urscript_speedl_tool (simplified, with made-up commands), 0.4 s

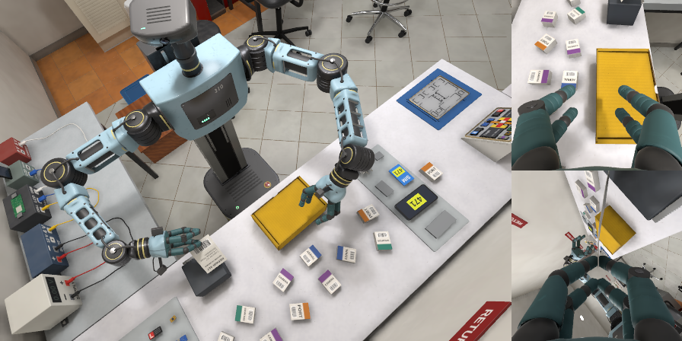R -286 777 163, 93 28 23, -36 78 52, 0, tips 18 -4 131, 19 8 131, -19 7 131, -19 -4 131. L 77 810 246, -48 79 -38, -62 0 78, 57, tips 19 37 131, 19 -37 131, -19 -36 131, -19 36 131. Base. Camera 962, -12 89 44, 99 13 0

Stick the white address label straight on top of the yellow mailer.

right: speedl(in_tool([-0.076, -0.023, 0.208, -0.06, -0.04, 0.04]), a=5)
right: rq_move(255)
right: set_thumb([0.000, 0.000, 0.000])
right: set_index([0.000, 0.000, 0.000])
right: set_middle([0.000, 0.000, 0.000])
right: set_ring([0.000, 0.000, 0.000])
left: speedl(in_tool([0.000, 0.000, 0.000, 0.00, 0.00, 0.00]), a=5)
left: rq_move(126)
left: set_thumb([0.000, 0.000, 0.000])
left: set_index([0.000, 0.000, 0.000])
left: set_middle([0.000, 0.000, 0.000])
left: set_ring([0.000, 0.000, 0.000])
set_base([0.000, 0.000, 0.000])
